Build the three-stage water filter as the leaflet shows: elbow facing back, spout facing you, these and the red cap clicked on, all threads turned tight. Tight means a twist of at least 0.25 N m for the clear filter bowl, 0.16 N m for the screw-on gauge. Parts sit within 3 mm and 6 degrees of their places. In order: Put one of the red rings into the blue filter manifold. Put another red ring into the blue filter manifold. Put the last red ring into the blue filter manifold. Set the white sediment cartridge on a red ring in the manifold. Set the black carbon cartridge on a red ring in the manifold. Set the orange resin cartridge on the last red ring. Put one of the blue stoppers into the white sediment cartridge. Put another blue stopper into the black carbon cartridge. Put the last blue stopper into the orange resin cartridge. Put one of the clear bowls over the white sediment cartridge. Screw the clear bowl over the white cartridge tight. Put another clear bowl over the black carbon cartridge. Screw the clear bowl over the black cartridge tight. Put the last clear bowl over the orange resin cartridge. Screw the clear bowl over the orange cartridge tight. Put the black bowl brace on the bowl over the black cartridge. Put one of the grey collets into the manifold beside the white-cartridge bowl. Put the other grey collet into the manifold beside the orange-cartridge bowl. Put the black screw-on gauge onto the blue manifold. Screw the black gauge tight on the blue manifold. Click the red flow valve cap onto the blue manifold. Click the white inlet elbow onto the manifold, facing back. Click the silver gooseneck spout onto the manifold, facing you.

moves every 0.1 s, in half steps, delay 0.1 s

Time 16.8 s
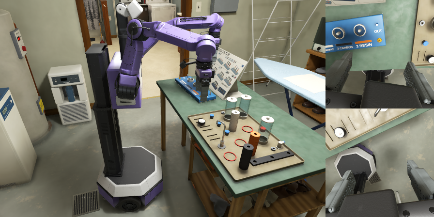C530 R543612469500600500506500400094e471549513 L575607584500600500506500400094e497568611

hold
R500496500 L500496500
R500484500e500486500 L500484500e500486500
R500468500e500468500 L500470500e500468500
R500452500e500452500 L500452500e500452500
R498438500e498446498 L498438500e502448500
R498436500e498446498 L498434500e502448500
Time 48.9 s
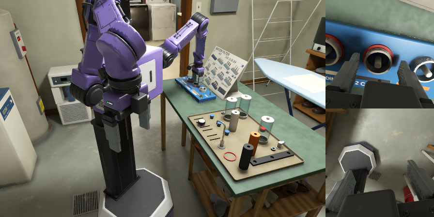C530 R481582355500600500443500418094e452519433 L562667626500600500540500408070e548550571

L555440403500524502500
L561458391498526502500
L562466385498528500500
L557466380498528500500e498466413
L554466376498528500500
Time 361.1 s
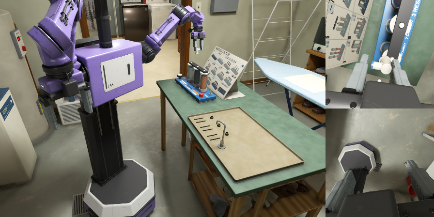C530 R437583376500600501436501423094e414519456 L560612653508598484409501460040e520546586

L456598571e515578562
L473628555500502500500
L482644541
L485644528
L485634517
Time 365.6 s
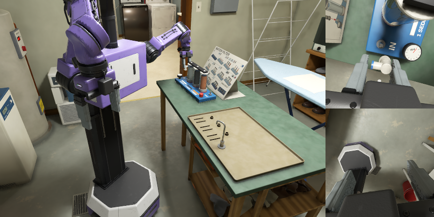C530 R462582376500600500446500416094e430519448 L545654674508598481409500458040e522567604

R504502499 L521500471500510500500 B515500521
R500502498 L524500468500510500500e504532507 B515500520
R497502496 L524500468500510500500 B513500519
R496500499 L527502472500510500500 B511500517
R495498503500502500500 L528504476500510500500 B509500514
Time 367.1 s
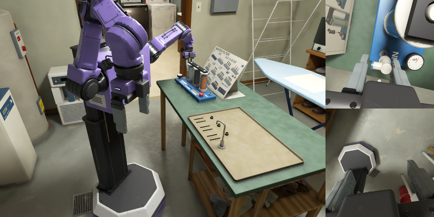C530 R481582373500600500452500412094e444519448 L551654670508598482407501462040e525568605

hold
hold
L499518496
L499536496502498502500
L498536498
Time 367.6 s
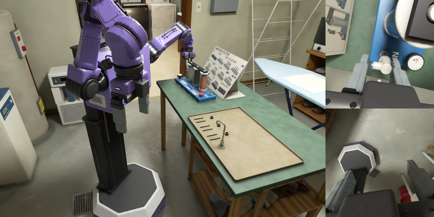C530 R480582373500600500452500412094e444519448 L551656669508598482407501462040e525569605

L500522498
hold
L500500498
hold
hold
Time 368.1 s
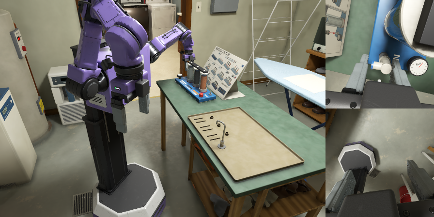C530 R481582373500600500452500412094e444519448 L551660669508598482408500461040e526570605

L500502502
L500508502498502500500
L500512502
L498514500
L500514500
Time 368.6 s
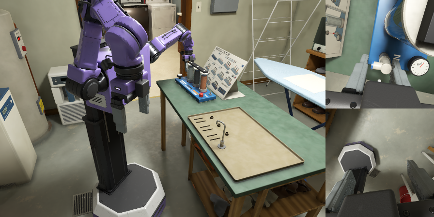C530 R480582373500600500452500412094e444519448 L551661669507598482407500462040e525572607

L500514500
L500514500
L500514500
L500514500
L500514500
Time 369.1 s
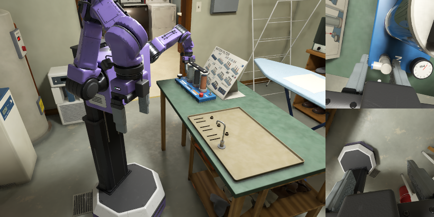C530 R480582373500600500452500412094e444519448 L551664669508598482407500462040e525574607

L500514500
L500514500
L500514500
L500514500
L500520500
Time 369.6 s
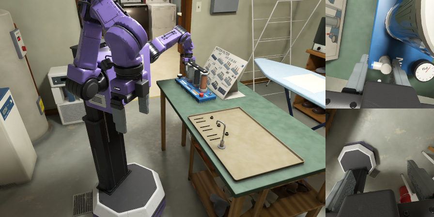C530 R480582373500600500452500412094e444519448 L551666669507598482407500462040e524575608

L500524500
L498530500
L500532502
L503506504
L501506504
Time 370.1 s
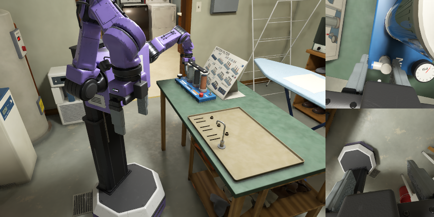C530 R480582372500600500452500412094e444519448 L551666669508598482407500462040e524576608

hold
hold
hold
hold
L500500502
L500498502
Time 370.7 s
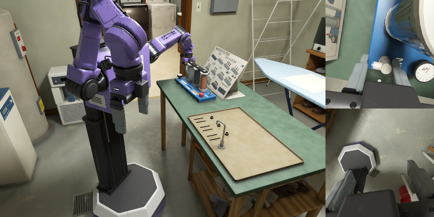C530 R480582373500600500452500412094e444519448 L551666669508598482407500462040e524575608

L500496502
hold
hold
hold
L500500500500500500500
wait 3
L500500500500500500514
hold
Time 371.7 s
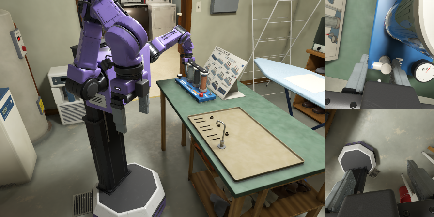C530 R480582373500600500452500412094e444519448 L551666669508598482407500462040e524575608

hold
hold
hold
L498500500500498500500
Le489492504
L500494500
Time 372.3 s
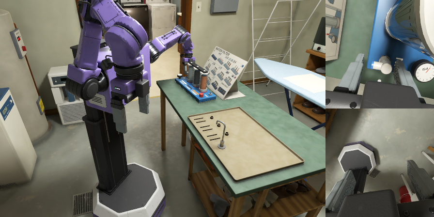C530 R481582373500600500452500412094e444519448 L551666669508598482407500462054e524575608

L500462498
L502422498
L505384493
L508366488
L509358486
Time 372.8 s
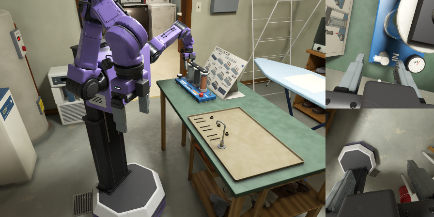C530 R481582373500600500452500412094e444519448 L552654669508598482408500462054e524568606

L509358484500498502500
L517370472
L525390456500498502500
L542426428500496502500e518442431
L556462405502494502500e531450414
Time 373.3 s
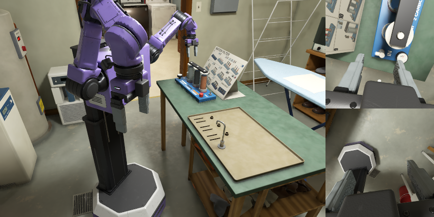C530 R480582373500600500452500412094e444519448 L556626662508598483408500460054e524549594

L566492384502492502500e537458402
L566506376502494502500e534464399
L563510370502494502500e524464401
L558510369502494502500e516468403
L556510368502492502500
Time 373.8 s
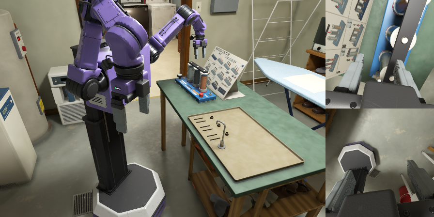C530 R481582373500600500452500412094e444519448 L568625639508599486410501456054e530543578

L551512365503492504500
L549512363503492504500
L545512362503492504500e503488397
L542510360502492502500e497492398
L538510357502494502500e493496397
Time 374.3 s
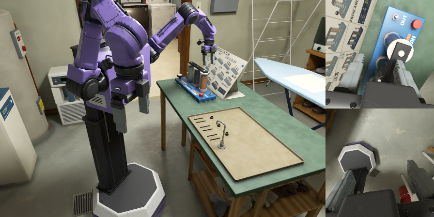C530 R481582373500600500452500412094e444519448 L580628608507599489413500450054e532538552

L533510356500494502500e485498401
L529510355500494502500e482502404
L525512356500492502500e476504407
L523512354502492502500e471508408
L519512355502492502500e467510413
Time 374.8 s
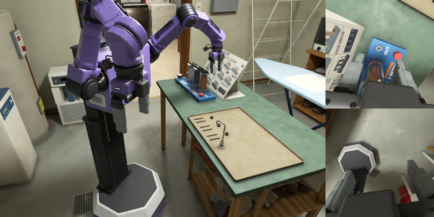C530 R481582373500600500452500412094e444519448 L585630581506599491416500446054e529538535

L516510354502492502500e464512416
L510510355503492504500e461506429
L506512354503492504500e457494452
L502512354501492504500e457484472
L500510355500494502500e460478486
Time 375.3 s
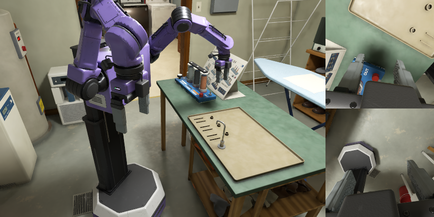C530 R481582373500600500452500412094e444519448 L588633547504600495420500441054e519538517

L496510356500494502500e466480493
L492508355502494502500e473482496
L488508355502492502500e479488496
L484510356502492502500e485492497
L481510359500492502500e491498498
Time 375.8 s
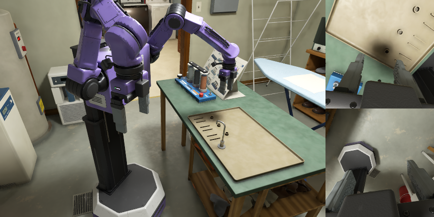C530 R480582373500600500452500412094e444519448 L586635517503600497423501436054e513535515

L477510362500492502500e497502496
L473510363500492502500e503504495
L471510363503492504500e509510494
L467510364e512514491
L464510369501494504500e516520490
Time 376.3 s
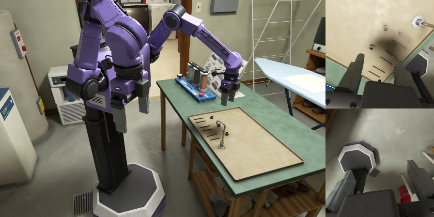C530 R480582373500600500452500412094e444519448 L582637491502600499426501433054e513536514

L462510375500492502500e518522490
L461510383500492502500e523524491
L465508403500494502500e521522492
L474506426500496502500e519520494
L484504454e512512498
